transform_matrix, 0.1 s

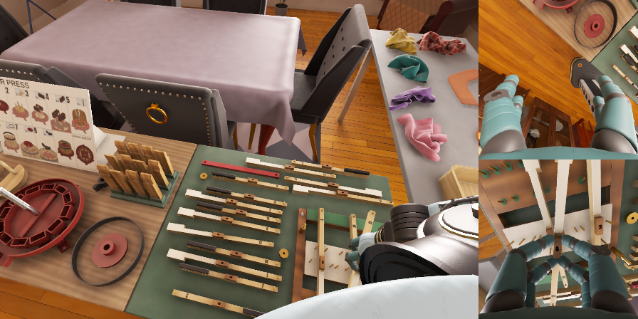R 137 -375 106, 0 1 -100, 76 65 1, 7, tips 19 -12 130, 19 12 130, -19 6 129, -19 -7 129. L 338 407 372, 0 0 -100, 0 -100 0, 112, tips 19 66 131, 19 -66 131, -19 -66 131, -19 66 131. Base. Camera 119 -31 730, 56 -25 -79, -41 -91 0
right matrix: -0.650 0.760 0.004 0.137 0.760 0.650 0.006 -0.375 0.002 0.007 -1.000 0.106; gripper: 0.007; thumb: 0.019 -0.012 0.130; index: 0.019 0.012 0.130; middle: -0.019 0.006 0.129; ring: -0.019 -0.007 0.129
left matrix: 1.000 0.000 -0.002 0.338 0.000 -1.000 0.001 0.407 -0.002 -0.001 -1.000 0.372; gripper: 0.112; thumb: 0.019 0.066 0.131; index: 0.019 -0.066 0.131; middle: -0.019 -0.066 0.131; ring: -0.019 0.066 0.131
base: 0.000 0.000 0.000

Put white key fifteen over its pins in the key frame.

right matrix: -0.769 0.639 0.001 0.096 0.639 0.769 -0.002 -0.411 -0.002 -0.001 -1.000 0.106; gripper: 0.000; thumb: 0.019 -0.007 0.128; index: 0.019 0.003 0.127; middle: -0.019 0.002 0.127; ring: -0.019 -0.003 0.128
left matrix: 1.000 0.000 -0.002 0.338 0.000 -1.000 0.001 0.407 -0.002 -0.001 -1.000 0.371
